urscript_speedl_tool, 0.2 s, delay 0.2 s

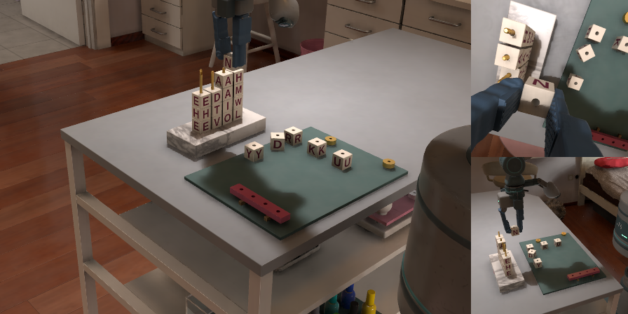R 15 471 1312, 1 100 0, 69 -1 -72, 29. Base. Camera 679, 1 47 88, 100 -2 0

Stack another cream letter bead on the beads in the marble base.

speedl(in_tool([-0.016, -0.060, 0.016, 0.00, 0.00, 0.00]), a=5)
rq_move(183)
set_base([0.000, 0.000, 0.00])
